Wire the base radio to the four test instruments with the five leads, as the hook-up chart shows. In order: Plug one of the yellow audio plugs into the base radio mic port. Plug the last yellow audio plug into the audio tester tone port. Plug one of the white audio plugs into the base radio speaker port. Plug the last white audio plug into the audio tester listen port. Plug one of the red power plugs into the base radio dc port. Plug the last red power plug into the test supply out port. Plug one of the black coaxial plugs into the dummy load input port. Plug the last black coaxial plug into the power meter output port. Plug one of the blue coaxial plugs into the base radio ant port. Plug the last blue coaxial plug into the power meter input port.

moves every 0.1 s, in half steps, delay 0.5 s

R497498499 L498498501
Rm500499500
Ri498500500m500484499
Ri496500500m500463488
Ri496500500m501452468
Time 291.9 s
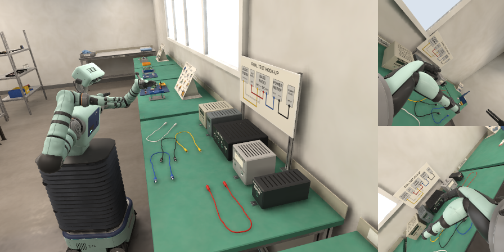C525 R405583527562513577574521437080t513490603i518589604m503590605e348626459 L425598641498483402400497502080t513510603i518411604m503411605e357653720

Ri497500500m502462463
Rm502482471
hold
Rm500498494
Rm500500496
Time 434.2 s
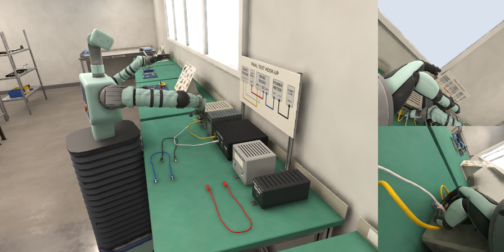C525 R508666625524597506473500596000t515532589i515550591m506536556e482595537 L450560665544482412411497455080t513510603i518411604m503411605e348606698

R516500498m500501499
R517498495
R517494495
R518492497
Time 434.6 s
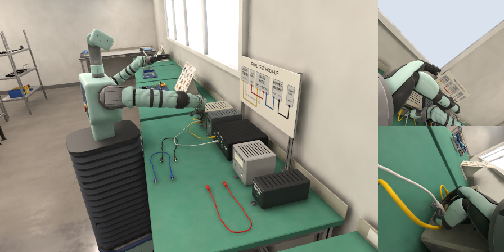C525 R508666625524597507472500596000t517532589i515550591m506536554e482596538 L450560665544482412411497455080t513510603i518411604m503411605e348606698

R519492499
R520494501
R520496501
R522498500
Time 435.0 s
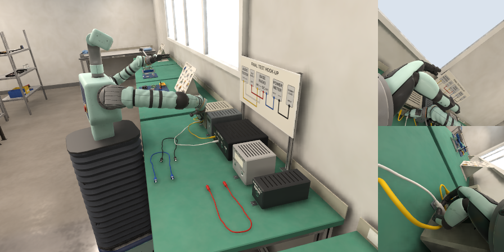C525 R509666625524597507472500596000t517532589i515550591m506537553e481597538 L450560665544482412411497455080t513510603i518411604m503411605e348606698

R523500497
R521498498
R521496498
hold
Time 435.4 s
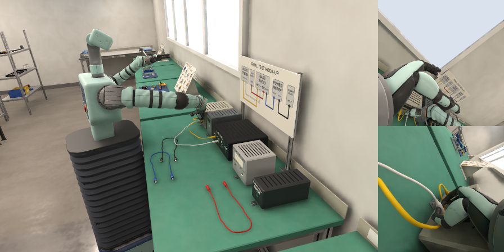C525 R509666626524597507472500596000t520532589i515550591m506537553e481597539 L450560665544482412411497455080t513510603i518411604m503411605e348606698

hold
R509494496
R500494496
R496496495
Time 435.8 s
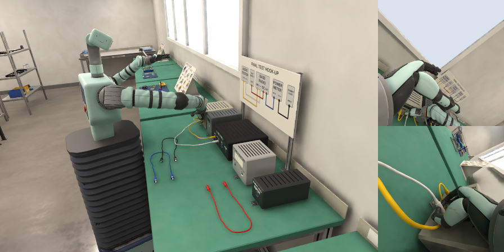C525 R510666626524597507472500596000t520532588i515550591m506537553e481598539 L450560665544482412411497455080t513510603i518411604m503411605e348606698

R494496496
R494494496
R492494497
hold
hold
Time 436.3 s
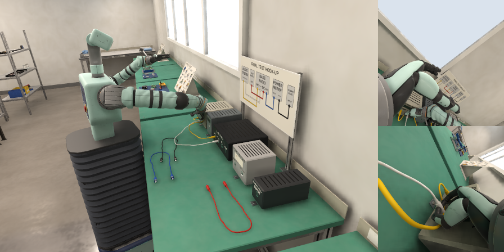C525 R510666625524597507472500596000t519532589i515550591m506537553e482596538 L451560665544482412411497455080t513510603i518411604m503411605e348606698

R504494499
R511494500
R509494501500500500500
Ri504483489
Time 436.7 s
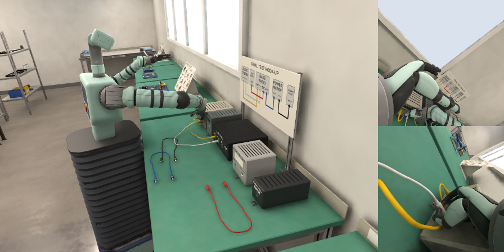C525 R509666625524597507473500596000t517532589i515550591m506537553e482595537 L451560665544482412411497455080t513510603i518411604m503411605e348606698

R504496499t498510495i502488493m500500502
R501496497t496498500i500500498m500500505
Rt496489502i498508500m500501507
Rt495487503i493510500m500499507
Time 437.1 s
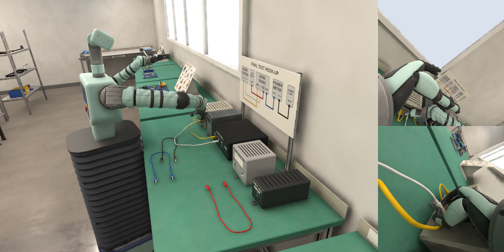C525 R509666625524597507472500596000t518532589i515550591m506537553e481597538 L450560665544482412411497455080t513510603i518411604m503411605e348606698

Rt496487502i495509500m500500505
R497494497t498491500i497507500m500500502
R499480496t498494499m499500502e503484503
R499464496500502500500
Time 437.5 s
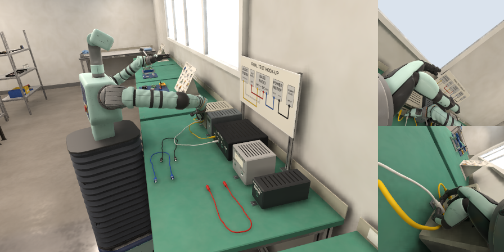C525 R510666625524597507473500596001t518530589i519551591m506537556e481596538 L451560665544482412411497455080t513510603i518411604m503411605e348606698

R497446493502504499500t500503499i500496499m500499500
R493432488504504500500t501512497i502488496m500500497
R493434483512504497500t500503500i500498500m501500500
R493444483522504496500t501505499i501495499m500500499
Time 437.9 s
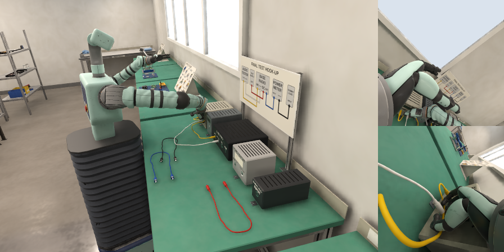C525 R509665625524597507473500596017t513518591i514559591m506537562e482594538 L451560665544482412411497455080t513510603i518411604m503411605e348606698

R492458486520502496500t500496501i499505502m500500502
R493470488514502499500t500497501
R495482493508502499500m500500501
R497490497
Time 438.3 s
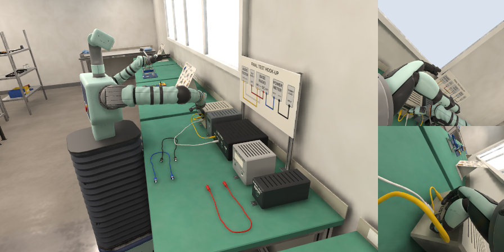C525 R509654624525597509475497597010t514523589i515555589m505537561e484585532 L451560666544482412410497456080t513510603i518411604m503411605e348606698

hold
R497494497
hold
hold
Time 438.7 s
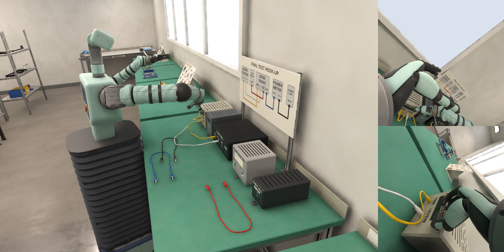C525 R508646622527594521477485596013t514522590i514558591m505537562e485582525 L451560665544482412411497455080t513510603i518411604m503411605e348606698

hold
R496512501493498503500
R496528506483498505500e497512536
R496548510478496504500e494520550
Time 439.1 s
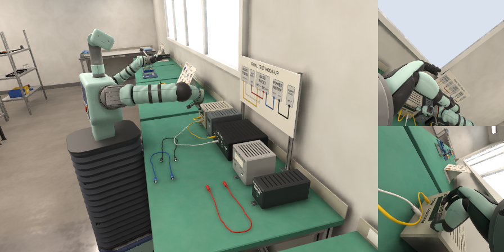C525 R508645622528594521477485596014t514521590i514559591m505537563e485581525 L451560665544482412411497455080t513510603i518411604m503411605e348606698

R496560512480496504500e490534551
R497560508488496503500e490544540
R499552503496496501500e491546525
R502540499500496500500
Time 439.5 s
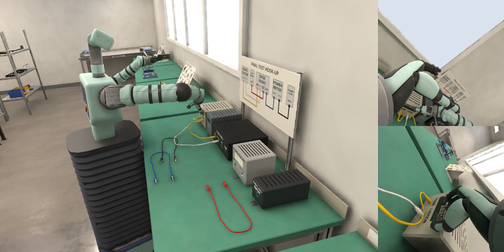C525 R507648623525595515477491597014t514521590i514559591m505537563e485583528 L451560665544483412411497455080t513510603i518411604m503411605e348606698

R502526499
R501512497
hold
hold
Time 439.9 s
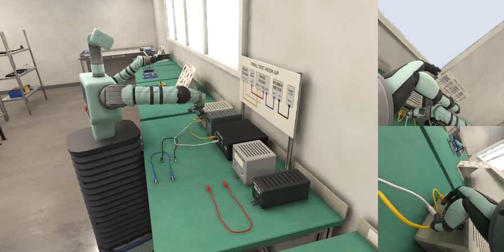C525 R507662625522597506473500596014t514521590i514559591m505537563e483591536 L451560666544482412411497455080t513510603i518411604m503411605e348606698

Rt501503500i500498501
Rt501505500i501496501
Ri501495500
Ri500495500
